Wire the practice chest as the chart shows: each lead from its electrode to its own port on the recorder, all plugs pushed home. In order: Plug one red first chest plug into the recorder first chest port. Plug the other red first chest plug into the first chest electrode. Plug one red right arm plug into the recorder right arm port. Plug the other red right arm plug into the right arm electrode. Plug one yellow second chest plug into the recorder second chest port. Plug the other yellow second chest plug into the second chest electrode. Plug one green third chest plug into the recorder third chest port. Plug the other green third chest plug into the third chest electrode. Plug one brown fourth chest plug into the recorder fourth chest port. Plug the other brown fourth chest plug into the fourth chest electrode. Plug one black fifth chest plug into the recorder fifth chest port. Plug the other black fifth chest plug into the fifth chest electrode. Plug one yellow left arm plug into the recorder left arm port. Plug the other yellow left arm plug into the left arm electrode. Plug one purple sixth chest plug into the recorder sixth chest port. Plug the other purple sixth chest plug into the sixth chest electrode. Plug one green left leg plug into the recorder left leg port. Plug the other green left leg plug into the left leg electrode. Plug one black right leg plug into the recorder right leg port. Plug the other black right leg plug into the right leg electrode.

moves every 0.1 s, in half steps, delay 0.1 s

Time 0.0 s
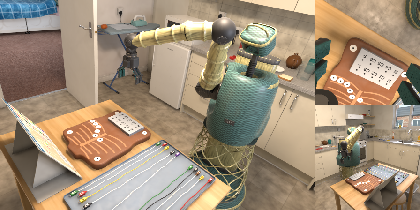C531 R476645554500600500585500448112e581549506

hold
R502494499
R502482499e500482500
R500466500e498464501
R500452500e500456500
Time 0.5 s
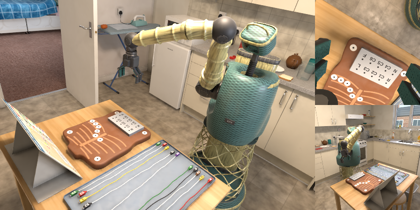C531 R476639554500600500585500448112e581546506

R502448499e504458499
R502452499e502458499
R500456500e500456500
R500456500e500456500
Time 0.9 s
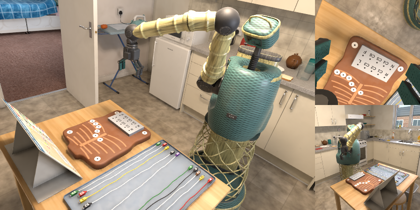C531 R477630554500600500585500448112e581536506

R500456500e500458500
R500458500e500458500
R500470500e496460499
Re496474499
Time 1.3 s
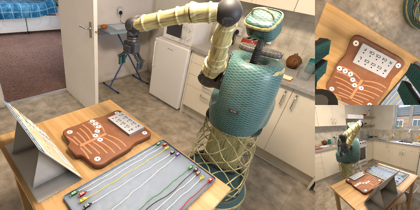C531 R476621554500600500585500448112e581527506

R502498499
hold
hold
hold
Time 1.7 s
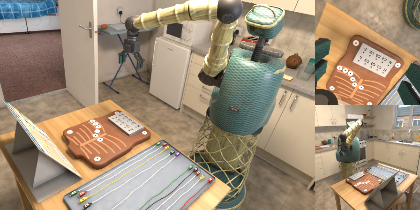C531 R477621554500600500585500448112e581526506

hold
B504500492
B511500476
R498500501 B519499459
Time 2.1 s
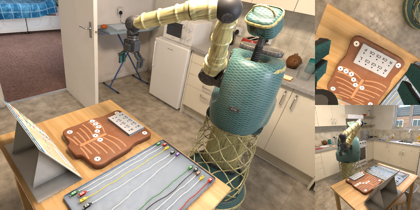C531 R476621557499600500584501445112e578526507

R497502503 B525499445
B528498438
B529498437
R502498501 B527498442
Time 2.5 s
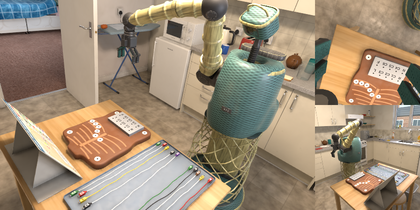C531 R470621582500600500573500431112e561526514

B522499452
B516499466
B508500483
R501498498
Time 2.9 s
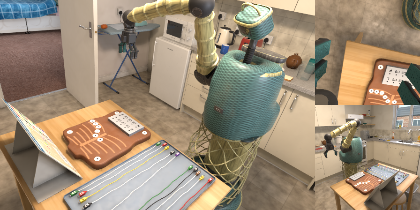C531 R468622596500600500565500424112e553526519

R501498496
hold
R499500498
hold
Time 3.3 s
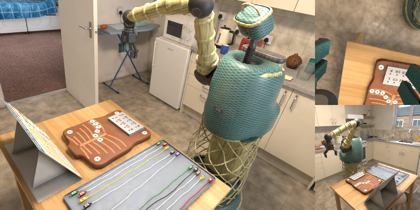C531 R468621595500600500565500424112e553526518

hold
hold
R498502499
R494504495499496502500
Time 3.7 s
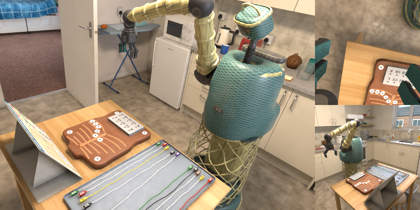C531 R468622595500600500565500424112e552526518

R489508491495494506500
R486510487494492508500
R481514485493490510500e499494511
R475518480492486515500e499494511
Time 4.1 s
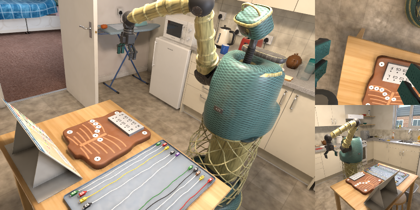C531 R465624593494600496569501428112e553525520

R470520475490484517500e501490516
R467518472491484519500e502488522
R464518469490484522500e503486526
R461520466490482524500e502484529
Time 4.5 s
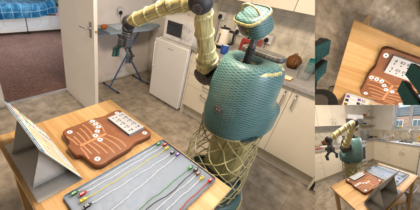C531 R458628587482598488577506437112e553523524

R458520464491482526500e503484530
R458518462489482528500e504482534
R459514460492484529500
R459512460494486531500
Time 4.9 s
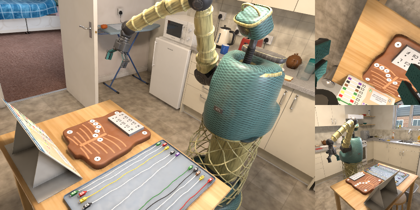C531 R448633579466591478583518447112e553520531

R461512459495488533500
R464510463497488532500
R469508463500490529500
R473508464502494529500e507480546
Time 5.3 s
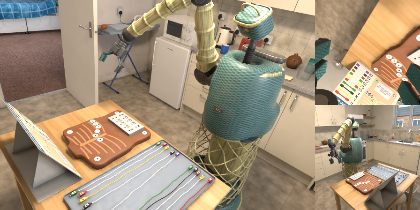C531 R440635571449581473581536454112e554516539

R479510464503498526500e507478554
R487516468506504519500e508482550
R491524463509516508500e507490531
R498532457508528498500e503496512
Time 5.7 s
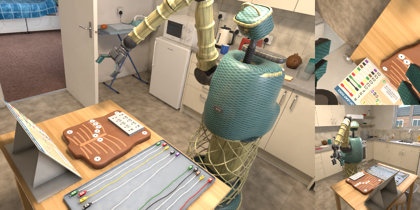C531 R437639563437575479574548452112e555512549

R506534457505534494500e501500498
R513534459504536493500e500502494
R518530461506538492500e502502493
R522528454507536494500e499502496
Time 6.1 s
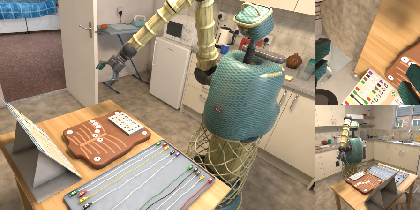C531 R439647553438579501559547434112e555513547

R515534429507528494500e481506499
R500542394506514492500e455516503
R494550364503504489500e438524503
R497548355500500487500e435528504
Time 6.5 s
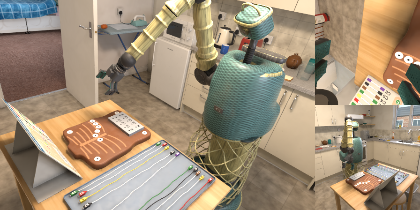C531 R440655533443582510554547430112e548516545

R512540355498498486500e437528504
R524534360496498485500
R533530363495500483500
R541524369494500481500e444530508
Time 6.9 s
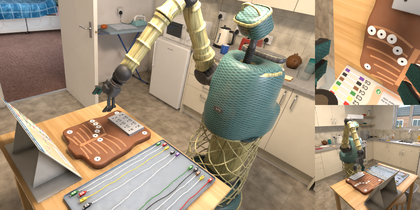C531 R445663502453588510558539429112e536522544

R548516378494500479500e442530515
R551508387494500479500e448530513
R555500395494498479500e453530510
R556494400495498476500e455528509
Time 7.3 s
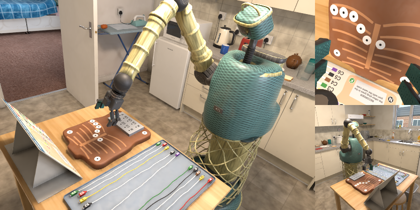C531 R456665477467594507563528428112e525529545

R555488411493498477500e459528508
R552486422494498479500e461526509
R551482431494498481500e465526510
R549480440494498481500e469524509
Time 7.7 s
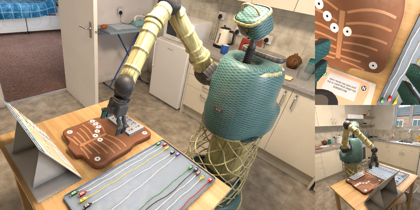C531 R468662460482598504567515428112e518534546

R543478448495498483500e471520508
R535478456496498485500e474518505
R531480464497498484500e479516506
R527480471496500487500e483516505
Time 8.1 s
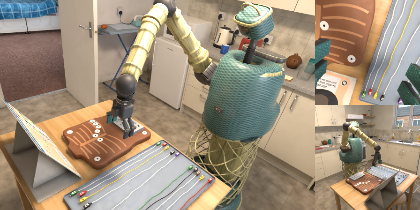C531 R477658450494600502570505428112e513538546

R522484477497500490500e485512506
R516488483498498494500
R511492488498498494500
R507496496
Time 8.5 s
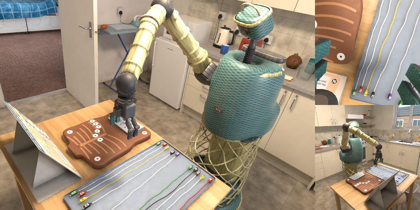C531 R481655446500600500570500429112e511540547

R502498499
hold
hold
R500514500500500500477
R500530500501500502460
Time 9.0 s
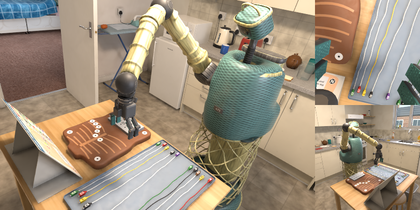C531 R481655446500600500570500429112e511540547

R502556499501500502460
R502576499500500500460e482528474
R500586500500500500460e477536471
R500586500500500500465e480536468
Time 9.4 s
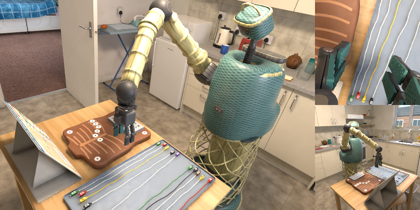C531 R481668446500600500570500429045e507546542

R502580499e485534469
R502570499e486530473
R500552500e488524481
R500532500
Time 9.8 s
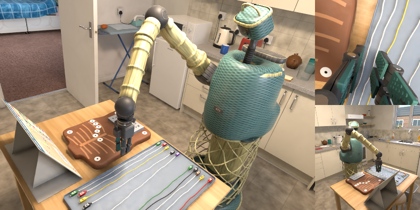C531 R481685446500600500570500429022e504552536

R502514501
R502504499
hold
hold
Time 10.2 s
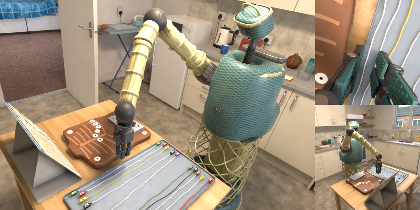C531 R481688446500600500570500429022e504553535

R499512502
R497528505
R495546506
R495554504
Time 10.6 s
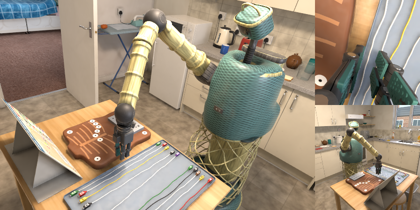C531 R480692446500600500570500429022e503556533

R497552503
R498542501e488524487
R503530497
R507520494
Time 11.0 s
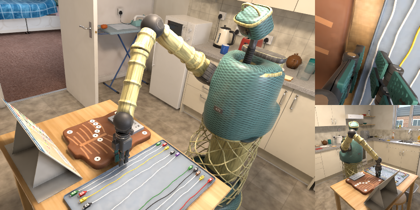C531 R480703446500600500570500429022e501561529

R510510491
R513502488
R513500488
R514500485
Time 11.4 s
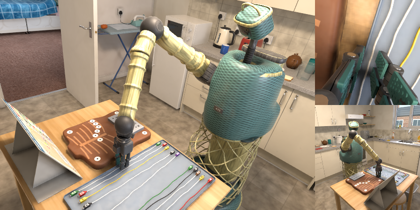C531 R482705444500600500570500429022e502562527

R514500485
R514500485
R514500485
R514500485
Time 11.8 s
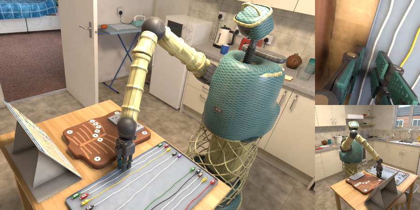C531 R484705442500600500570500429022e503561524

R514500485
R514500485
R514500485
R514500485
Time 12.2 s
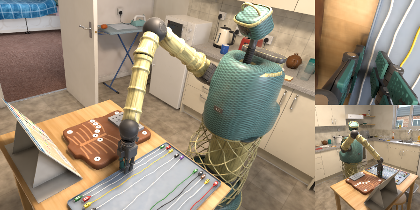C531 R487705439500600500570501429022e505561521

R514500485
R514500485
R514500485e502504493
R514500485e500506494
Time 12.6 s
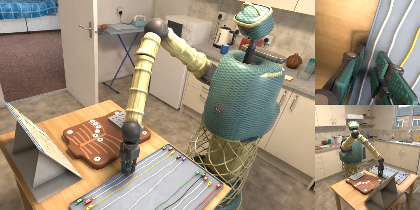C531 R490705436499600500570501429022e506562519

R515500487
R515500487
R516500485
R516500485
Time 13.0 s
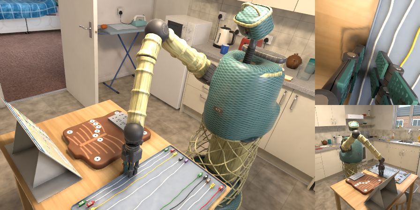C531 R493705434499600500570501429022e508562517

R514500485
R514500485
R513498486
R511494488
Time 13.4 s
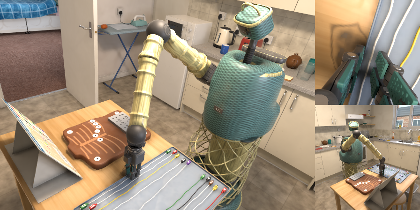C531 R496705431500600500570501429022e509562514

R507478494
R501462498
R498456501
R499466502
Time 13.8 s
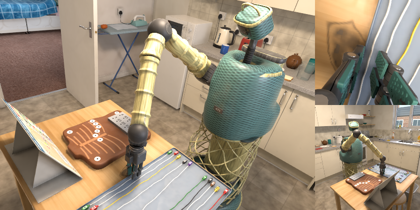C531 R497699430500600500570500429022e511559516

R499482502
R501494502
hold
R500500500
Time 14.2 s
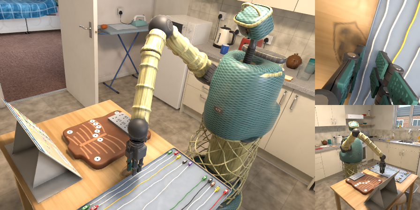C531 R496696430500600500570500429022e511557518

R500498500e493504504
R503488503505502496500
R508476506508502491503
R517458510514500483500
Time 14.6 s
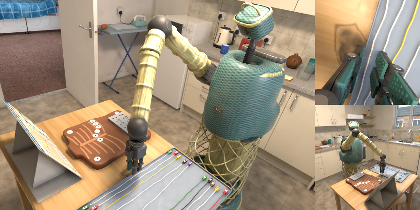C531 R497693431503600503570500428022e510557519

R526448517521500479505
R536454529524500474500
R546468537526502474505
R554484543528502473500e482520503
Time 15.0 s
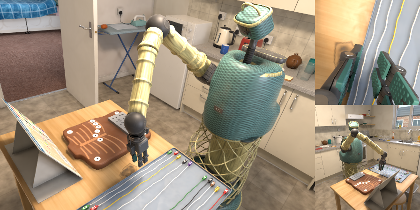C531 R506684438522595521569500428032e507558522

R559492545527500471505
R560496547527500471500
R562498549527502471504
R561498547527502471500
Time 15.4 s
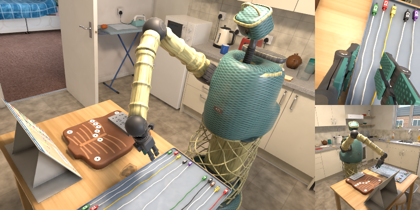C531 R517683446538585536569500427042e504563522

R560498547527500471505e480534495
R560500547527500471500
R560502547527500471505
R561500547527502471500
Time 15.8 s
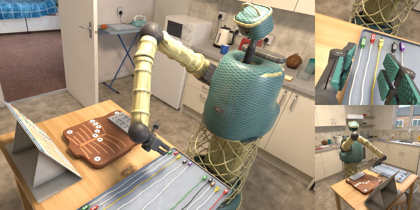C531 R531683458556564553569500427053e500569521

R559502545527502471504
R555508545527502471500e477546492
R552516541525500472500e476554490
R538528531522500475500e480560483
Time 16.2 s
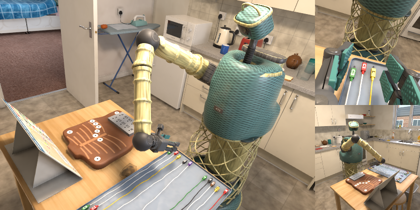C531 R541684466566544561568500427057e496578519

R527538521521500477500e483566478
R516536512516500485500
R508528506510500491500
R503516503
